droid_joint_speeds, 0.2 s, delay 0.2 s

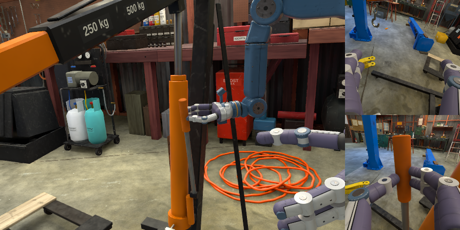R joints 99 30 97 -34 85 81, 648 -364 957, 100 8 -3, 8 -99 10, 14, tips 0 -13 143, 12 17 145, -12 19 146. L joints 130 25 124 -33 66 88, 624 231 1068, 93 -28 -24, -24 -96 17, 126, tips 0 75 145, 12 -74 147, -12 -74 147. Torso joints 809. Camera 768 521 1241, -7 -95 -29, -99 9 -7

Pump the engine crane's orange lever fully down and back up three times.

[0.13, -0.52, 0.06, 0.57, -0.40, -0.43, 1.00, 0.000, -0.040, 0.020, 0.000, 0.034, 0.008, 0.000, 0.036, 0.011, -0.01, 0.01, -0.02, -0.02, -0.01, 0.01, 0.00, 0.000, 0.000, 0.000, 0.000, 0.000, 0.000, 0.000, 0.000, 0.000, 0.000]
